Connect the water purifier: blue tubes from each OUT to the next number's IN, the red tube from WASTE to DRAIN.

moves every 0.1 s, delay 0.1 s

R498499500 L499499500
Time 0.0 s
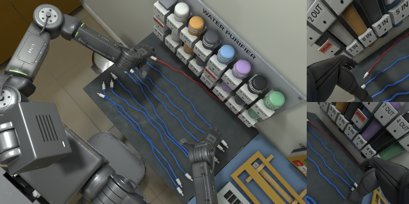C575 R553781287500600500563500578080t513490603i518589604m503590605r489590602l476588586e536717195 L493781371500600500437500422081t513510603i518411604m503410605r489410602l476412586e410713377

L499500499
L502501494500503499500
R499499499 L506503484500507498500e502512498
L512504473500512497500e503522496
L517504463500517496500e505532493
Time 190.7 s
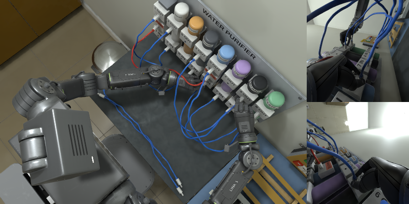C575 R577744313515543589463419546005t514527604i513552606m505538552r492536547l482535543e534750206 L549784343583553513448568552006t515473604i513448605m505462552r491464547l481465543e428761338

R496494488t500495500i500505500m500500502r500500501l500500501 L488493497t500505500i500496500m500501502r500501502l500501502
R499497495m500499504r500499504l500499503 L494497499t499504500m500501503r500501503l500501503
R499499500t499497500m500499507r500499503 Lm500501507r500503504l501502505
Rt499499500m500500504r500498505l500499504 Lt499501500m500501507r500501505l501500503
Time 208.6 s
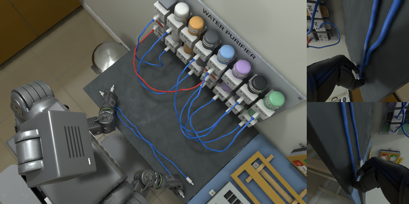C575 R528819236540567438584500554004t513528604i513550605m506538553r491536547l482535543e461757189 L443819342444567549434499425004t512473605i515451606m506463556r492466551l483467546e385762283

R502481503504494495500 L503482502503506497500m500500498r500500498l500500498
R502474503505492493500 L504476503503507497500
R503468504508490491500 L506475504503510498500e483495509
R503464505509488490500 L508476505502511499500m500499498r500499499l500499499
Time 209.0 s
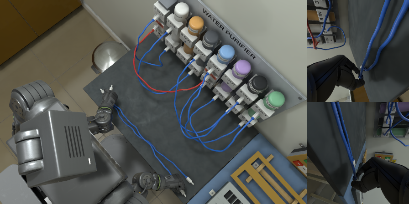C575 R529812237549567444579492561004t513528604i513550605m506538553r491536547l482535543e461755185 L445813343450567555429504430004t512473605i515451606m506463554r492466549l482467544e382761283

R503463506511487489500 L510482505500513500500
R502463506512486488500 L511488506499513501500
R501464507513486488500e515477471 L511492506498513502500
R499466508514486488500 L511494507498513503500r499499499l500499499
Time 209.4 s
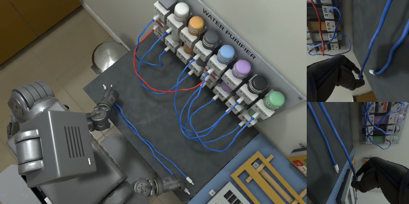C575 R531797240568565465564471571004t513528604i513550605m506538553r491536547l482535543e464746172 L449806346459567562418503443004t512473605i515451606m506462552r492465548l482466543e377760289

R497468510514486489500 L511494507498514502500
R494471512514486489500 L511495508499514502500
R490474515515486490500 L511496509499514501500
R486477517516486491500 L511498510499513501500
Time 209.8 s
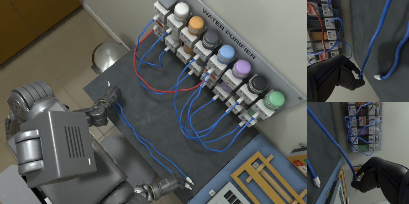C575 R530787244579560486549453574004t513528604i513550605m506538553r491536547l482535543e468740166 L453805348467567567410500456004t512473605i515451606m506462552r491465547l482465543e374759294

R484478518516486491500 L510498510499513500500
R484479519516486492500 L511498509499514499500
R487478522515485493500 L511499508498515497500
R490476524514484494500 L512499506498516495500
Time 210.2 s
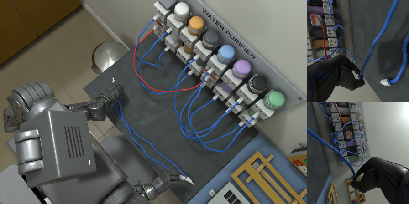C575 R524778252585551514528433569004t513528604i513550605m506538553r491536547l482535543e476737162 L458804351481568571403500474004t512473605i515451606m506462552r491465547l482465543e371758304

R495474527512482496500 L512500503497517493500
R499473529510481497500 L513500500496518490500
R504474531507480499500 L513501497495518488500
R508474531504481500500t501510497i502490496 L512501495494518487500
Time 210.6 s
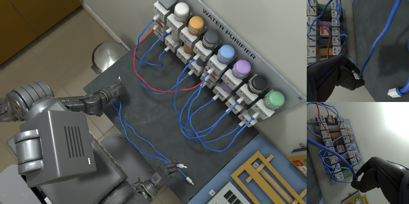C575 R522770262582544536513424564004t513528604i513550605m506538553r491536547l482535543e484737162 L462804352500571570401508492004t512473605i515451606m506462552r491465547l482465543e368755311

R511475530502481501500t501511497i502488496 L511502492493517486500
R513475529501482502500t501512497 L511502491493516486500
R514476529500482502500 L511502491493516486500
R514476529500482503500t502513496 L511502491493516485500
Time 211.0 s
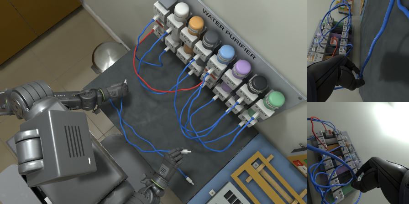C575 R526761273571544555499423564004t512527605i514550605m506538553r491536547l482535543e496736162 L467805349526574562404525511004t512473605i515451606m506462552r491465547l482465543e364751316

R513475529500482503500 L511503491493516485500
R514475529500482502500 L511503490493516485500
R514475529499482502500 L511503491493516485500
R514476530499482502500 L512502491493516485500
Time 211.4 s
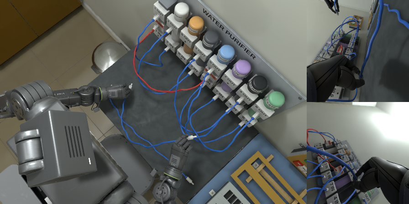C575 R531752284556547569488423563003t512528604i514550606m506538553r491536547l482535543e509735165 L472806345551572548414543526004t512473605i515451606m506462552r491465547l482465543e365752314

R515476531499482503500 L514502493493516485500
R516477531500482503500 L516502496493516486500
R518478532500482502500t503512496 L522501502493516486500e527516514
R520481533500482502500 L529500508493516486500
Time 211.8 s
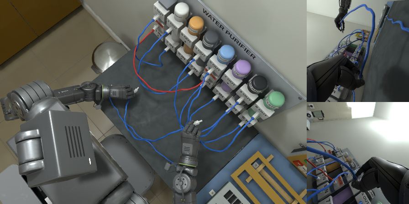C575 R537743297535549580475423559003t512528604i514550606m506538553r491536547l482535543e525734174 L479806342573563528432562538004t512473605i515451606m506462552r491465547l482465543e372758315

R522485533500484502500 L538497518493515488500
R524490532500485501500 L546495527494513490500
R524496528500488501500 L550493534495511493500
R522500525500490500500 L550491538496509495500
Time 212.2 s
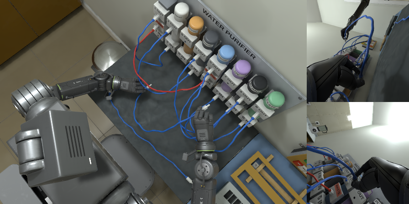C575 R544740307520550584466423554004t512528604i514550606m506538553r491536547l482535543e530740184 L493805348583555511446573543004t512473605i515451606m506462552r491465547l482465543e385762323

R522503523500492500500 L549486538497507496500
R522506523500493500500 L546480536497506497500
R523508523500494500500 L540472530498506497500
R523510523500494500500t504512496e505512538 L533466524498505498500
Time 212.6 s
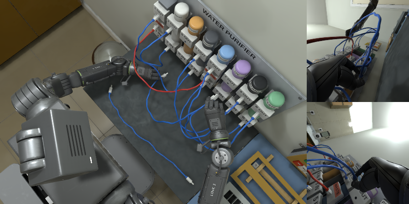C575 R552741316511550586461423550004t512528604i514550606m506538553r491536547l482535543e532747197 L511800361586550501454577544004t512473605i515451606m506462552r491465547l482465543e405763336

R521509520e504509535 L525466518498504498500
R517508516500497500500 L518470513498503499500
R511506511500498500500 L512478508499502499500
R507504507t502510497i501490496 L508484505
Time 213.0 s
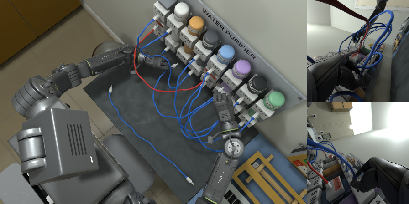C575 R559745323507550586459422548004t514527604i514550606m506538553r491536547l482535543e533751209 L520789368587549495458579545004t512473605i515451606m506462552r491465547l482465543e415759345

Rt501506498i500494498
Rt501505499i500495499m500500501r500500501l500499501
Rm500500502r500499502
Rl501499502
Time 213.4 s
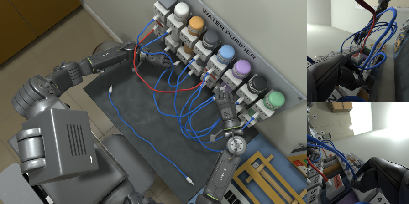C575 R561746325506550586458422548005t514527605i513551606m506538554r491536548l481534544e534751213 L522786369587548495459579545004t512473605i515451606m506462552r491465547l482465543e416758346

Ri501494498m500499502r500500502
hold
hold
R499499499t500507498 L499498499
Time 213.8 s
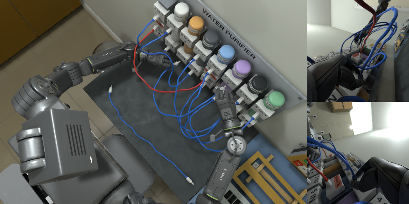C575 R561746325506550586458423548004t514526605i513550606m506537555r491535550l482534545e534751213 L521787369587548495459579545004t512473605i515451606m506462552r491465547l482465543e416758346

L499498498
hold
hold
hold
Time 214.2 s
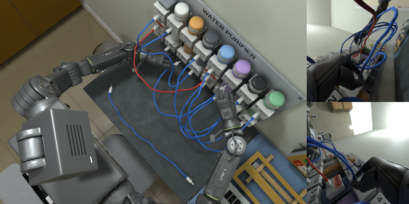C575 R561746325506550586458423548004t513527605i513550606m506537556r491535550l482534545e534751213 L521786368587548495459579545004t512473605i515451606m506462552r491465547l482465543e416758346

R499499499
L499499500500501500500
hold
hold
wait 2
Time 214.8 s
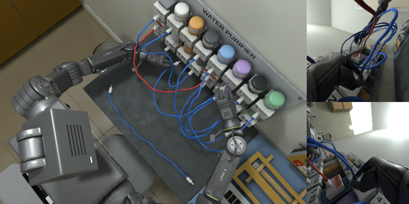C575 R561745325506550586458423548004t513527605i513550606m506537556r491535550l482534545e534751213 L521786368587548494459579545004t512473605i515451606m506462552r491465547l482465543e416758347

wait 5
L500499499501497499500
L501498499502494498500
L501498499503491497500
L502498500503489496500
R501498502500499499500 L502498500503490496500
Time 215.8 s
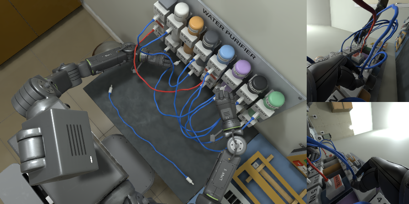C575 R561745325506550586458423548004t513527605i513550606m506537556r491535550l482534545e534751213 L522786369588547500458579544004t512473605i515451606m506462552r491465547l482465543e415759344

R503497505 L501499500502493497500
R503497505500499499500 L500499500502496498500
hold
L499499499
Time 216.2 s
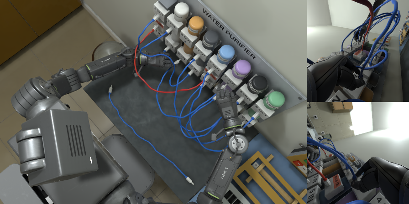C575 R562745326506550587457423547004t513527605i513550606m506537556r491535550l482534545e535751214 L523786369590543510457580542004t512473605i515451606m506462552r491465547l482465543e414762340

hold
Rt500506498m500500501
hold
R499500499
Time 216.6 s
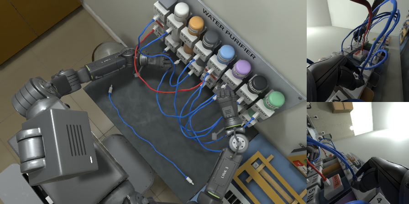C575 R562745326506550587457423547004t513527605i513550606m506537556r491535550l482534545e535751215 L523786369590543511457580542004t512473605i515451606m506462552r491465547l482465543e414762340

hold
R500501499
R501500500 L501499500
R502500501 L502498502
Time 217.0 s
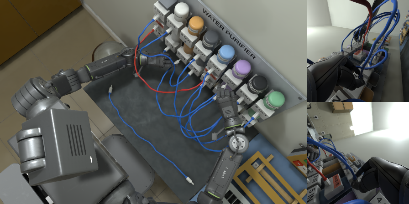C575 R562745326506550586457423547004t512527604i513550606m506537556r491535550l482534545e535751215 L523786369590543511457580542004t512473605i515451606m506462552r491465547l482465543e414762340

R502499502 L503499503
R502500502 L503499503
hold
L500499500
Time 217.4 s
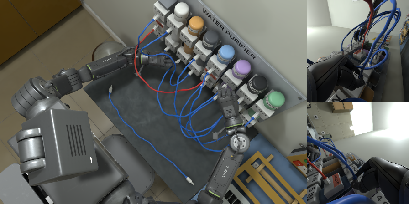C575 R563745327506550586457423547004t512527604i513550606m506537556r491535550l482534545e535751216 L524786370590543511457580542004t512473605i515451606m506462552r491465547l482465543e415761341

hold
R500499500
hold
Rt502508498i501493498 Lt502482494i501518492m500500501r500499500
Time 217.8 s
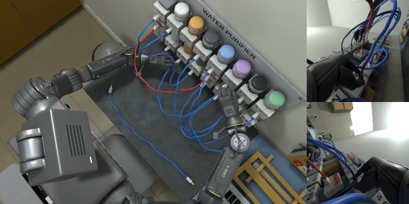C575 R563745327506550587457423547004t512527604i513550606m506537556r491535550l482534545e536751216 L524785370590543511457580542004t512473605i515451606m506462552r491465547l482465543e415761341

R499499501499502501500t502513496i502488495m500500499 L500499500499500501500t503472488i503528485l500500501
R499499502498504502500t502517495i502484494m500501498r500500499l500500499 L501499501t505465482i504534479
R500499502499503502500t502517494r500500498 L502499501500500500500i502533479
R503500502500501501500m500501498l500501498 L503500503
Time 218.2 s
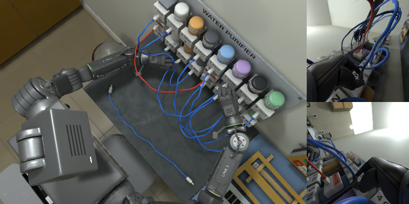C575 R563745327507551586459423549003t513527604i513549605m506537555r491535550l482534545e536750216 L524786370589543511456580542003t511473605i516453606m506462553r491464547l481465543e415761341

R505502503501499500500i503485494r500501498 L505501505501501499500t506465482i506534479l500500499
R507502505501499499500t502520493i503481492 L506501507501501499500t506464481
R507502506501499499500t502523491i504478490m500500499 L507501507501501499500
R506501506t502526489i502475487 L506501506
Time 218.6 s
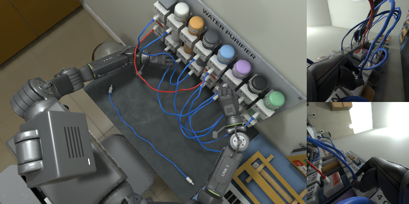C575 R564745328507551586459423549003t514528604i517549606m506538554r492536547l482535543e536750217 L525786371590542510458580543003t511472604i514452606m506462553r491464547l481465543e418761342

R504500505501499499500t501529486i498473484 L504500503500499501500
R505500505t503531484i503470482 L502499502498498502500
R508501505501499498500t504533482i506469481 L503500502
R510502506502499498500 L504501503
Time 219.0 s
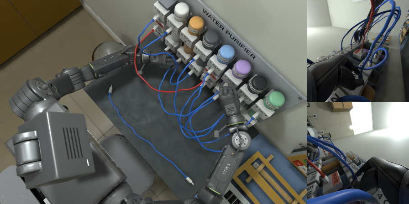C575 R565745329506550587457423547002t514528604i514549605m506538553r492536547l482535543e536750220 L525786371590543510457580542003t511472604i514452606m506462553r491464547l481465542e418760342

R511502507502498498500t503532483 L505502503500499500500
R512503509502498498500 L505502504
R513503509
L505502505
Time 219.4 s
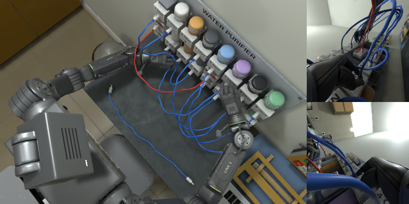C575 R566745330504547588454423544002t517529604i514549605m506538553r492536547l482535543e537750223 L525786371590543511457580542003t511472604i514452606m506462553r491464547l481465542e419761342

R504502504497504503500 L505502506501501499500
R499501501494507506500 L506501507502502498500
R499501501495507505500 L507501509503503497500
R501502502 L509501511503503497500
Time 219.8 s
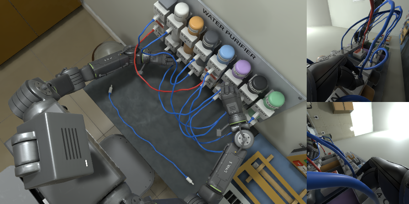C575 R566745330506550587457423547002t516529604i514550605m506538553r492536547l482535543e537750221 L525786371590542510458580543003t511472605i514452606m506462553r491464547l481465542e420760342

R503502503 L510501512503502497500
R504502504 L511502512502501498500
L509502511i507536477m500500499
hold
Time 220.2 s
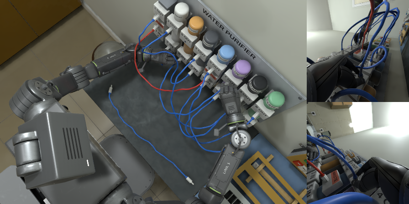C575 R565745330508551585460423550002t514529604i514549605m506538553r492536547l482535543e537750220 L526786373592538507463580548002t515471604i514451606m506462553r491464547l481465542e425759344

R503501502t505532482 L505500505498496503500
R501500500 L502499500495494505500
R500499500 L501499499495494505500
R500499499500500500500 L501499500
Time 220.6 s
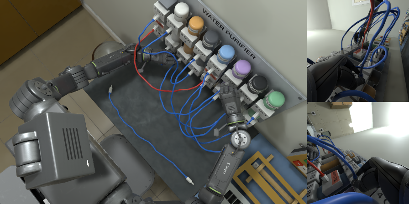C575 R565745330508551585460423550002t514529604i514549605m506538553r492536547l482535543e537750219 L526786373591541509460580545002t514471604i514451606m506462552r491464547l481465542e422760343

hold
Rt506532483
hold
hold
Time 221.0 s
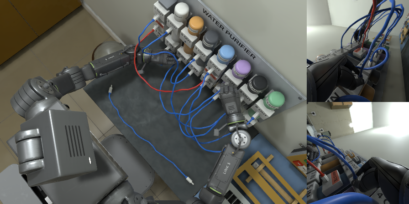C575 R565745330507551585460423550002t514529604i514549605m506538553r492536547l482535543e537750218 L526786372590543510457580542003t512472604i514451606m506462552r491464547l481465542e419760342

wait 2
R498499499 L499499499
R497499497499501501500t506533482i507469482 L498498498499499501500
R496499497 L498498498
L498498498
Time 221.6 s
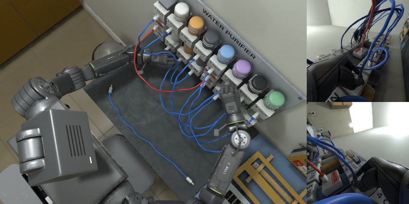C575 R565745329508552585460423550002t514529604i513549605m506538553r492536547l482535543e537750218 L526786372589543510456580542003t512472604i514452606m506462552r491464547l481465542e418760342

hold
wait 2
Rt509533482
R498498498t505518493i503483493 Lt506468484i507533481m500500501l501500501
R499498498t499500500i500499500 L499498499t503482493i503518492m500502503r500502502l501501503
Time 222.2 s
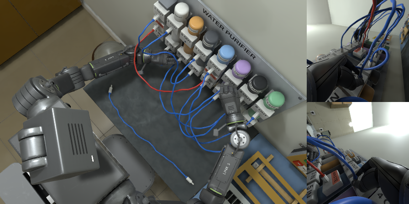C575 R565745329508552585461423551002t513529604i513549605m506538553r492536547l482535543e537749217 L526786372589544510456580541003t511472604i514452606m506462552r491464547l481465542e417761342

R498497495t500499500i500501500 L496497499t502499499i500499498m500502506r500502506l501502506
R497494490t500499500i500501500 L490495498t502505500i499492499m500501508r500502507l500501504
R496492485t501499499i500501499 L484493496t502505500i499491499
R496489483t500498499i500501499 L481491495i498492500m499499504l500500501
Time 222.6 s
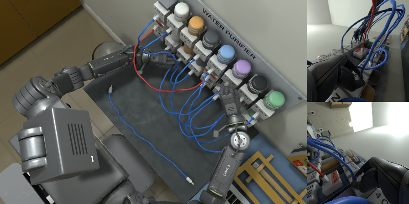C575 R565744327508552585461423551006t513526604i513552605m506538553r492536547l482535543e537749214 L524784372589544511456580541009t513476604i513446605m506464560r491466554l482466547e414761342

R497492486t500496500i500504500m500499503r500498502l500500501 L485492496t500502500i499494500r500500501l500500501
R499495492m500498504r500498503l500498504 Lr500500501
Rm499499506r500498506l500499503 L497499500m500500501l500500501
Rm499500505 Lt500499500
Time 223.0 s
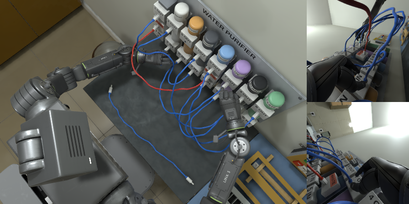C575 R564742323508552585461423551010t513523604i513555605m506536557r492534550l482534546e537748211 L520783371589544511456580541013t513478604i513441605m505463562r491466555l481466549e410761342

Rm500500504l501499503 Li499500500l501500501
Rm500501503r500500502
R498499499m500500502r500500502 Li500501501
Rm500500502l500500502 Li500501501l500501501
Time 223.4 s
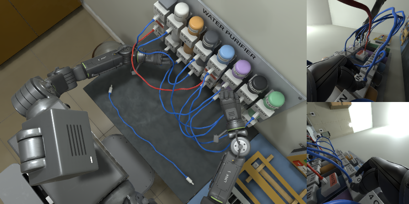C575 R564742323508552585461423551011t513522604i513556605m505537561r492534554l482533549e537748211 L520783371589544511456580541012t513477604i512442605m505463562r491466556l482467549e410761342

R498499500m500500501r500500501
Li500502500
hold
hold
R498498497501501499500t500502500i500497500 L496501499501499500500t499498500i500504500
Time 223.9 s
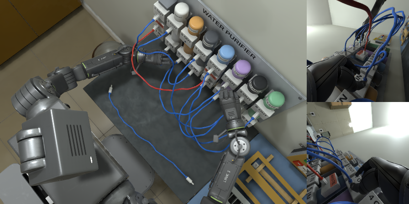C575 R564742323508552585461423551011t513522604i513556605m505536562r492534555l482533550e537748211 L520783371589544511456580541011t513477604i513444606m505463562r491466556l482468550e410761342

R496496494501502499500t500504500i500495500 L493504500t500496500i501506500e499503494
R494494490502504497500i500495500 L487509500502499500500t500496500i501506500
R492491486503505496500t499504500i500495500 L483513500503499500500t500496500i501506500
R490489482504507495500t499504500i500495500e489503479 L477517500504499500500t500496500
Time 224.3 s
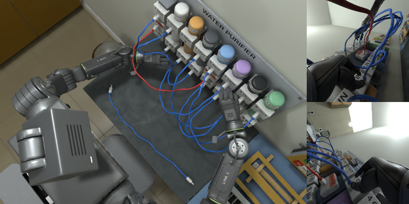C575 R563740321512551585461423551005t513526604i513551606m505537562r492534555l482533550e536748206 L517785371589544512455579542005t513474604i514450606m505463562r491466556l482468550e408762339

R488487480505508494500 L474520500504499500500t500496500
R488487481504508494500t500504500 L474520500504499501500t500499500i500503499
R490489483504507494500t501502500i501496499 L478517501504499501500t500495499i501507498m500500499r500500499l501500499
R494493489t501506498i501493497m500500499r500500499l500500499 L486511500t500498500i499500500m501500500r501500500l501500500
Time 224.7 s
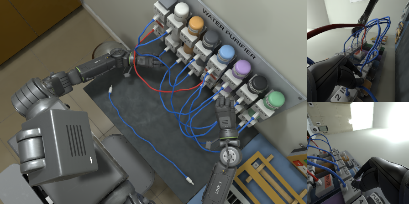C575 R560737315522546586461423551000t512529604i513547606m505537562r492534555l482533550e533748200 L510791371589543515455577545000t513470604i514453606m505463562r491466556l482468550e405762337

R496497495501502498500t501500500i500499500m500500501r500500501l501500500 L493505500m501500500r501500500
Rt500500501i500503501m500500501r500500501 Li499497501m500500501r500500501
R499499500i499504501m500500501r500500501l500500501 Lm499500500r499500500
hold
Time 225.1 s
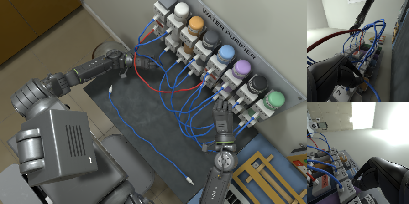C575 R559735313527543586460424551000t513531604i514545605m505536563r492534556l483533550e531747196 L506794371588544517454576546000t513468604i514454606m506463562r492466556l483468550e403763336

hold
hold
R493500494500502500500 L491502500501499501500
R488500488500503500500 L481505501501498502500
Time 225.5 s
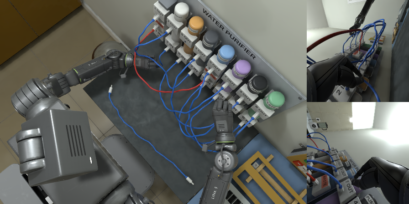C575 R559735313527543586460424551000t513531605i513547605m505537563r492534556l482533550e531747196 L506794371588544517454576546000t513468604i513453606m505463562r491466556l482468550e403763336

R480500480500505500500 L468508501502496503500
R474500474500507499500 L458510500503495503500
R468501467499509499500 L449513499505493504500
R465504462499511499500 L444515498505492506500
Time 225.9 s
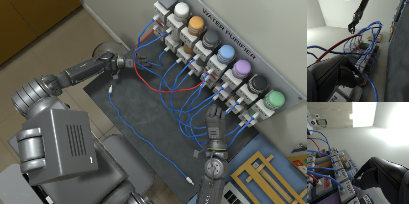C575 R552735306533543584463424554000t513531605i513547605m505537563r492534556l482533550e529743187 L494797372586546522449573546000t513468604i513453606m505463562r491466556l482468550e395762334

R466510458498514499500e488459454 L445515493506489509500
R469518456498517498500e481465459 L449513489506487511500
R476525458498520498500 L457509484506485511500
R484530460498521498500 L465506481506484511500
